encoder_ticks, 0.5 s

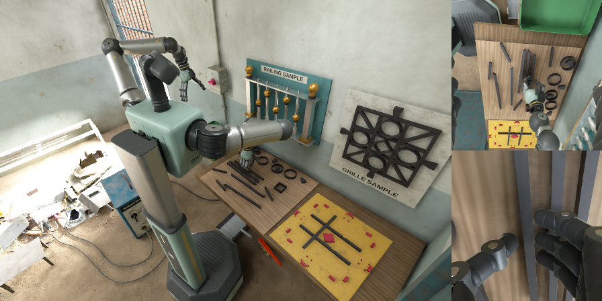R joints 75 26 -105 95 -69 -15 -11, 470 -111 50, 0 0 -100, -98 19 0, 15, tips 0 -17 144, 23 16 147, 0 15 146, -23 15 147. L joints -17 135 39 119 -63 46 -34, 444 246 488, 5 -18 -98, 98 -17 8, 126, tips 0 76 145, 23 -74 147, 0 -74 147, -23 -74 147. Torso joints 838. Base. Camera -403 -732 1058, 57 53 -63, 61 -78 -10
2905,2343,850,3129,1259,1876,1924,15,0,-17,144,23,16,147,0,15,146,-23,15,147,1854,3583,2496,3404,1327,2567,1667,126,0,76,145,23,-74,147,0,-74,147,-23,-74,147,838,0,0,2048

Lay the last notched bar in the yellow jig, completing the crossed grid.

2883,2337,840,3100,1285,1865,1899,15,0,-17,144,23,15,147,0,15,146,-23,15,147,1854,3583,2497,3404,1327,2567,1667,126,0,76,145,23,-74,147,0,-74,147,-23,-74,147,838,0,0,2048
